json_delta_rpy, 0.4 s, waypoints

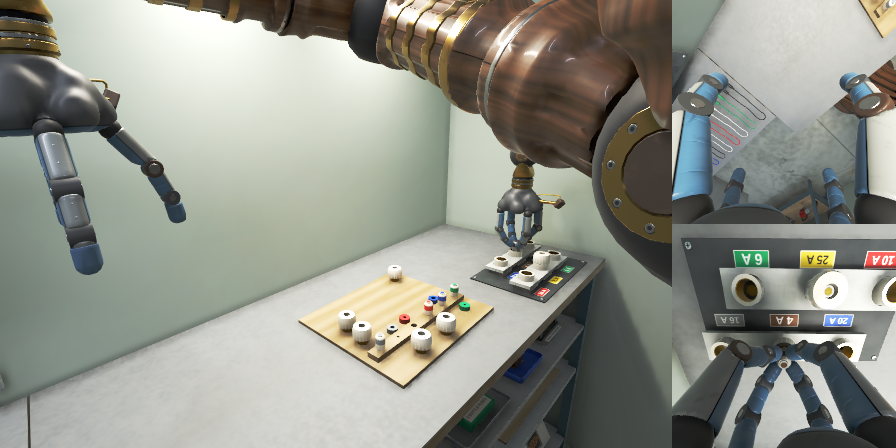R 542 -656 75, -1 0 -100, 70 71 -1, 15, tips 0 -17 178, 17 -1 178, 0 17 177, -17 0 178. L 578 453 391, 0 0 -100, 0 -100 0, 195, tips 0 110 179, 110 0 179, 0 -110 179, -110 0 179. Base. Camera 95 468 501, 74 -61 -30, -65 -76 -5

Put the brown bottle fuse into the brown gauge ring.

{"right": {"position": {"x": -0.5, "y": -0.5, "z": -2.2}, "rotation": {"roll": -0.1, "pitch": -0.1, "yaw": 0.0}, "grip": 0.00, "thumb": {"thumb_x": 0.0, "thumb_y": 10.1, "thumb_z": -5.5}, "index": {"index_x": -15.0, "index_y": -0.4, "index_z": -8.8}, "middle": {"middle_x": 1.7, "middle_y": -15.6, "middle_z": -9.4}, "ring": {"ring_x": 13.0, "ring_y": 0.3, "ring_z": -7.0}}, "left": {"position": {"x": -0.1, "y": -0.2, "z": 0.4}, "rotation": {"roll": -0.1, "pitch": -0.1, "yaw": 0.0}}, "base": {"forward": 0.1, "left": 0.0, "turn_left": 0.0}}
